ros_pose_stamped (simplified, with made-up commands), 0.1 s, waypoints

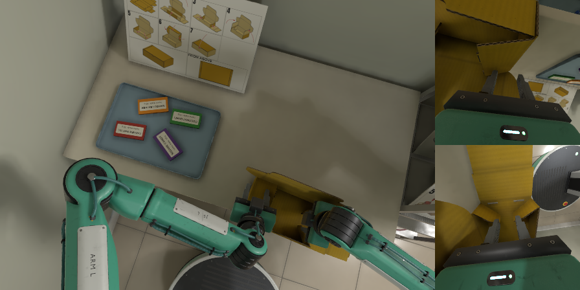R 499 -84 884, 0 7 -100, -100 1 0, 35. L 537 85 920, 71 -1 -70, 0 100 -1, 45. Base. Camera 443 180 1798, 21 6 -98, 30 -95 1
right_pose: {position: {x: 0.4991, y: -0.0844, z: 0.8843}, orientation: {x: -0.704, y: 0.709, z: 0.025, w: 0.025}}
right_gripper: {position: 0.0355}
left_pose: {position: {x: 0.5367, y: 0.0845, z: 0.9203}, orientation: {x: -0.005, y: 0.922, z: -0.006, w: 0.387}}
left_gripper: {position: 0.0450}
base: {forward: 0.0000, left: 0.0000, turn_left: 0.000}

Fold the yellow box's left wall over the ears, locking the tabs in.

right_pose: {position: {x: 0.4974, y: -0.0840, z: 0.8797}, orientation: {x: -0.702, y: 0.711, z: 0.025, w: 0.029}}
right_gripper: {position: 0.0360}
left_pose: {position: {x: 0.5353, y: 0.0827, z: 0.8779}, orientation: {x: -0.006, y: 0.922, z: -0.024, w: 0.387}}
left_gripper: {position: 0.0528}
base: {forward: -0.0004, left: 0.0004, turn_left: 0.000}
